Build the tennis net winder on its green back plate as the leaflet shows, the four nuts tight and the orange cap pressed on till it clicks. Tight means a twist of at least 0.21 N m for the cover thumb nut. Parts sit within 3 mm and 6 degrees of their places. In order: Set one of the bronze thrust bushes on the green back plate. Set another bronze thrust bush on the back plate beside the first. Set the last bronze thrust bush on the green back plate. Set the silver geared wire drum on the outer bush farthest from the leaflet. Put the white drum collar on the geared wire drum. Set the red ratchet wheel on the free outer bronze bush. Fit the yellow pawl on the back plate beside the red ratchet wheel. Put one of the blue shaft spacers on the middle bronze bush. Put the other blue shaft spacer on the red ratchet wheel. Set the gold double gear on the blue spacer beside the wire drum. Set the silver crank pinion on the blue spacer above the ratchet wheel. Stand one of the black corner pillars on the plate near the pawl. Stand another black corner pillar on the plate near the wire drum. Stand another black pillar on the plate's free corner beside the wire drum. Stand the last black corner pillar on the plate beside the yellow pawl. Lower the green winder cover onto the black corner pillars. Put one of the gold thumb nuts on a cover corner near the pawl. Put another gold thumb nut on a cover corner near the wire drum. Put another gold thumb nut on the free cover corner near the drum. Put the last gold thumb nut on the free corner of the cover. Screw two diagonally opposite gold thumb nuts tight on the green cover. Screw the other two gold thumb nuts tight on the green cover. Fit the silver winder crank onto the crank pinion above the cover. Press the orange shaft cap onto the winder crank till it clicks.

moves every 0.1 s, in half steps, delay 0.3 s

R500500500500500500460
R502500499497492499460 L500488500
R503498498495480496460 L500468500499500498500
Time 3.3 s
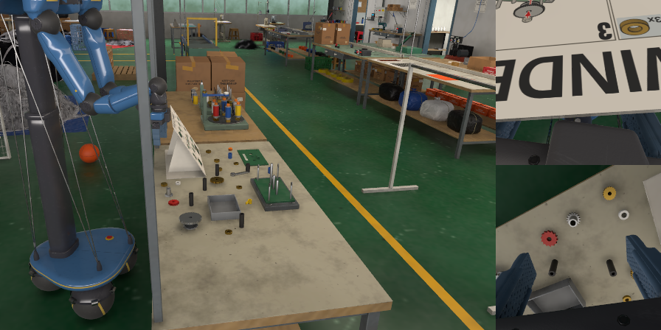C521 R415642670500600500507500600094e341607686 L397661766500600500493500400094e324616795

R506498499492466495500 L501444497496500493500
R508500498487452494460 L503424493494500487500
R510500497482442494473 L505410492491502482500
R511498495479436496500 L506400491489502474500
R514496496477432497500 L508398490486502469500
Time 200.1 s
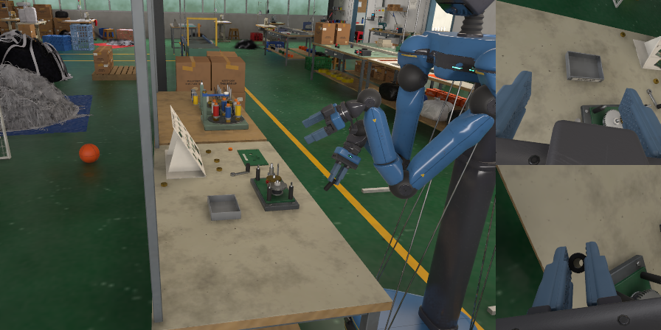C521 R591660618455584469412452498018e672657672 L557603595418554517503475597094e642642577

B496446499
B496447500
B497450500
B497451500
B497453500
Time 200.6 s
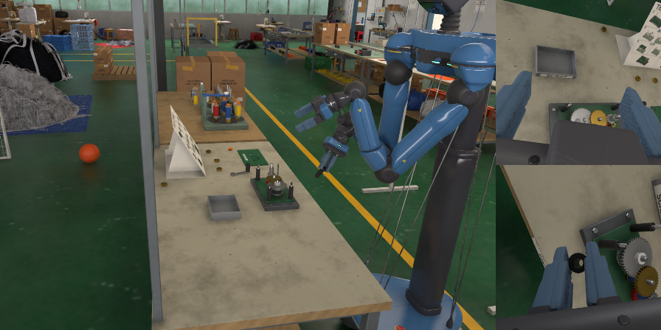C521 R586660649455584469412452498018e667657704 L552603626418554517503475597094e638642608

B497455500
B498457500
B498459500
B498461500
B497464500
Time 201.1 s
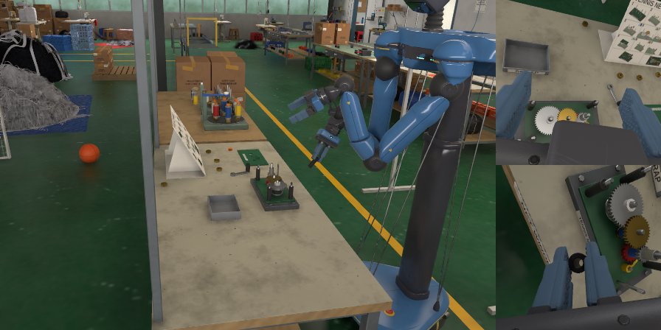C521 R583660676455584469412452498018e664657730 L549603653418554517503475597094e635642635

B498466500
B498469500
B498472500
B498475500
B499477500
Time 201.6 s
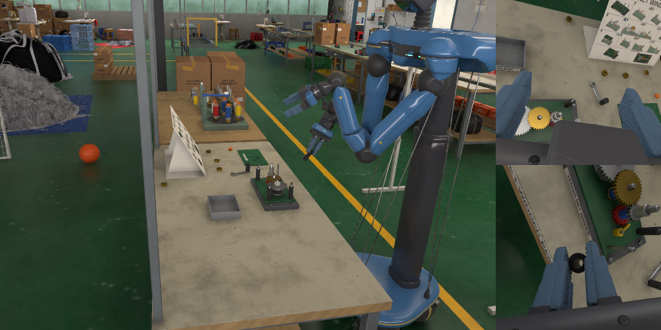C521 R580660697455584469412452498018e661657751 L546603674418554517503475597094e632642656

B499479500
B499483500
B499486500
B499489500
B499491500
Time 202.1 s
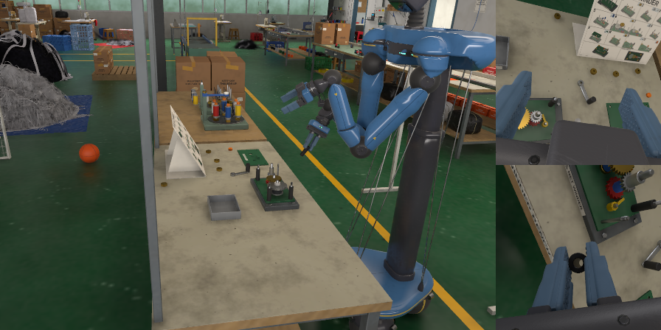C521 R578660711455584469412452498018e659657765 L544603687418554517503475597094e630642670

B500495500
B500498500
hold
hold
hold
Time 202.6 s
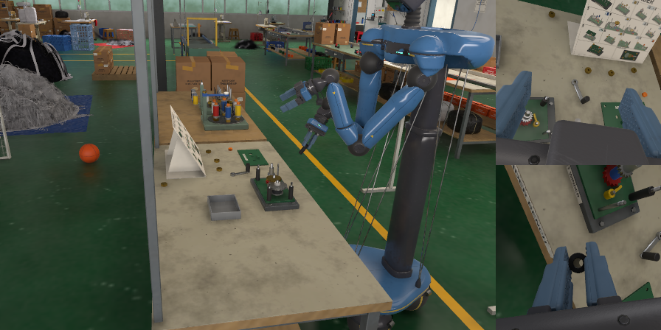C521 R578660716455583469412452498018e658657771 L544603693418554517503475597094e629642675

hold
hold
R488500496497500495500
R475502490494498487500
R461504486491496482500
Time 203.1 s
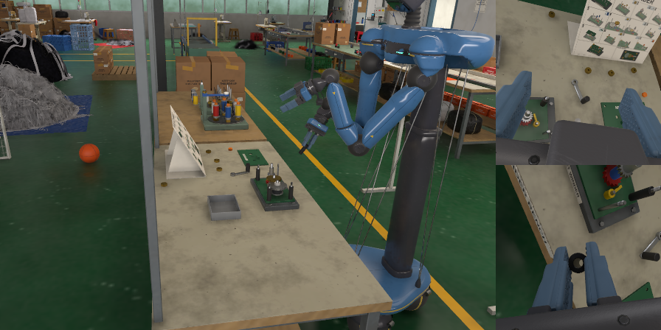C521 R578660716455584469412452498018e658657771 L544603693418554517503475597094e629642675

R449506482488496477500
R441506480486496473500
R435504478487496471500
R434502477486496469500
R435502478485496472500
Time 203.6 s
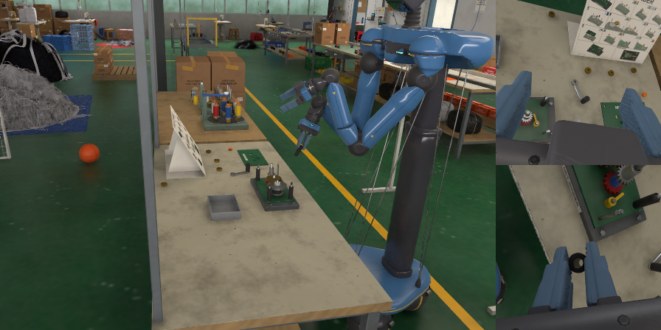C521 R569661713467586462407464499018e647656765 L544603693418554517503475597094e629642675

R442500482486496473500
R452500482488496477500
R464500487492498484500
R476500491494498490500
R488498496
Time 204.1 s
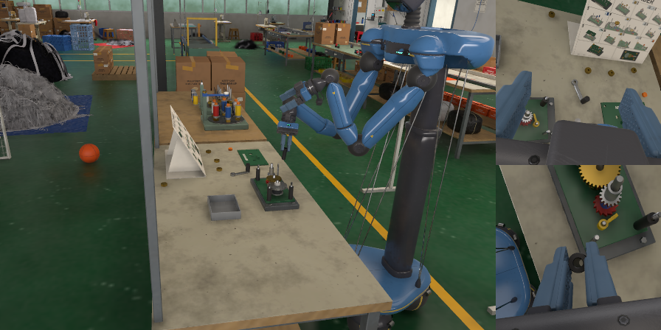C521 R552662707494586449400492498018e623649759 L544603693418554517503475597094e629642675

hold
hold
hold
R501502490
R502504480
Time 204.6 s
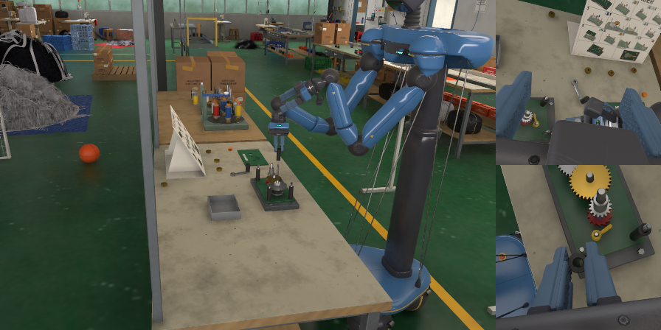C521 R546662705502584445400501497018e615645758 L544603693418554517503475597094e629642675

R501504478
R500506481
R501508490
R501510497
R501510502
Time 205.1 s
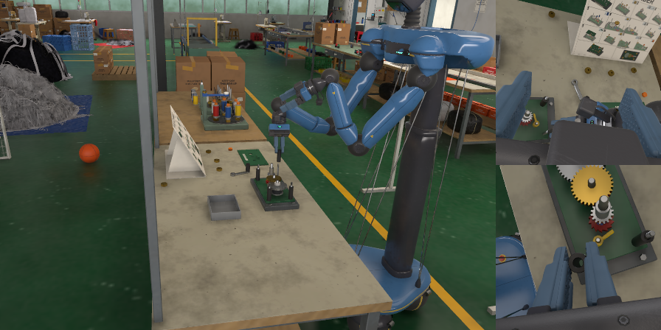C521 R546663702502584445400500497018e615645757 L544603693418554517503475597094e629642675

R501510502
hold
hold
hold
hold
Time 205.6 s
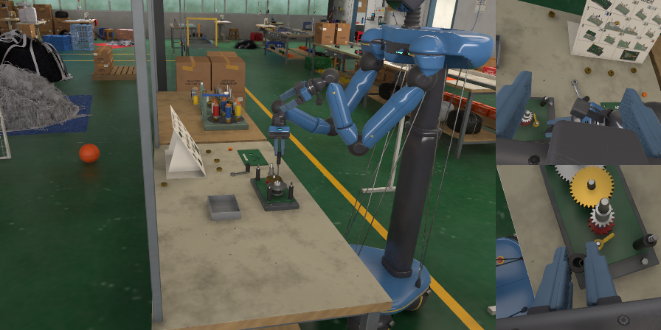C521 R546666701502584445400500497018e616645757 L544603693418554517503475597094e629642675

hold
R502498499
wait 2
R502516499
R503534501
R503548501
R502554499
R502554499
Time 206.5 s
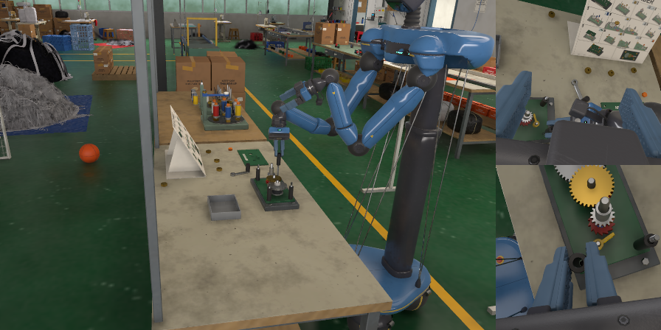C521 R546668701502584445400500497018e616646757 L544603693418554517503475597094e629642675

R503550501
R503536501
R503522501
R503510501
hold
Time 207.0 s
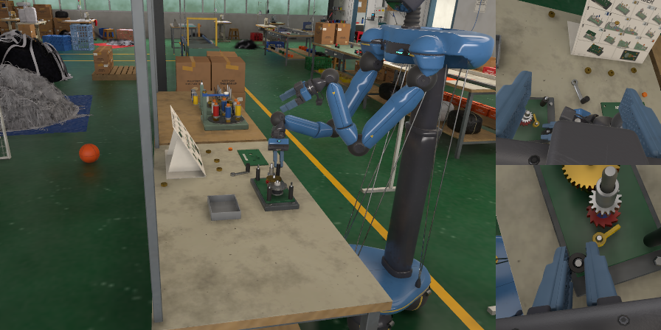C521 R546682701502584445400500497018e619647758 L544603693418554517503475597094e629642675

R502500499
hold
R503500501500500500514
R503500501500500500507
hold
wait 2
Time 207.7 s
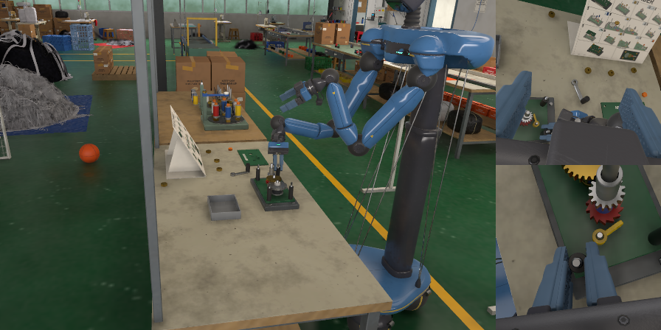C521 R546685701502584445400500497018e620648758 L544603693418554517503475597094e629642675

hold
R499494498
R499478498
R498460501500498500500
R497448511503490505500
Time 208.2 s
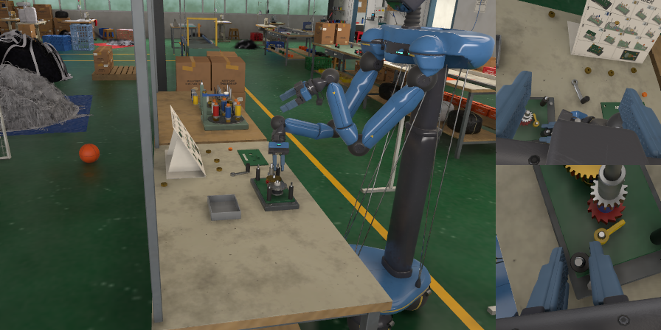C521 R546685701502584445400500497025e620648758 L544603693418554517503475597094e629642675

R494448525504478514511
R488472542506460525500
R484498559511444533500
R484510566512436535500
R482514567512434535500
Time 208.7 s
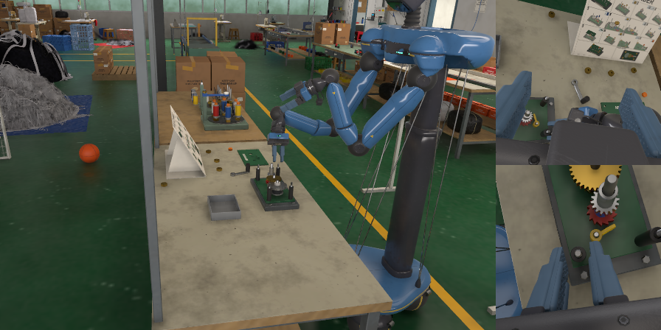C521 R545674704502585447402492484025e617647758 L544603693418554517503475597094e629642675

R481514565511432533500
R484514566511432533500
R484516566512432530500
R484516566513430529500
R481516565512430528500
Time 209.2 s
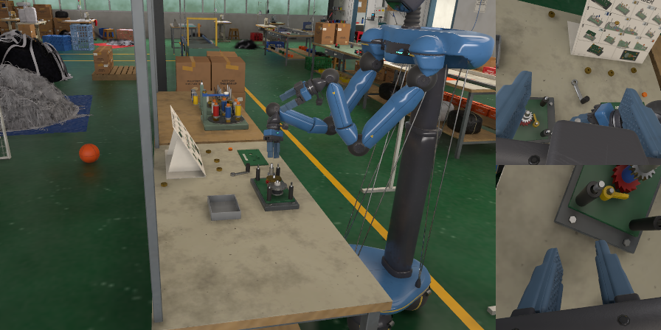C521 R540677723502591458436469429036e614646762 L544603693418554517503475597094e629642675

R481516565511430526500
R482514567512428523500
R482514567514428522500
R483514564512428520500
R483514564511428519500
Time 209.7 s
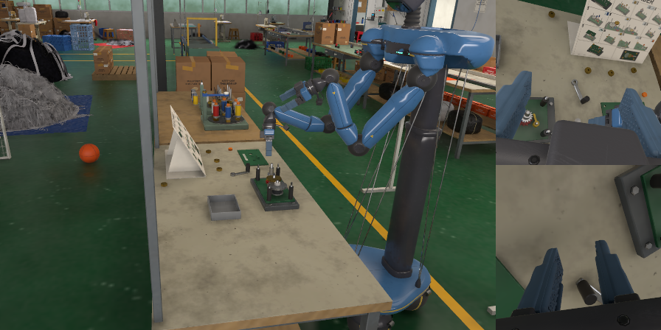C521 R535681741502595470503470405036e612645766 L544603693418554517503475597094e629642675

R482514567513428518500
R482514567514426515500
R482514567513426513500
R484514566512426512500
R483514564513426511500
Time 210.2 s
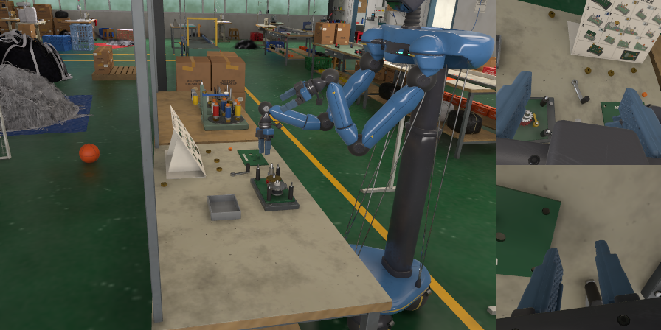C521 R531686760501598482568486428036e609643770 L544603693418554517503475597094e629642675

R483514564514426508500
R485512560512432504500
R485510552509442504500
R489508540508456502500
R495504526507470503500
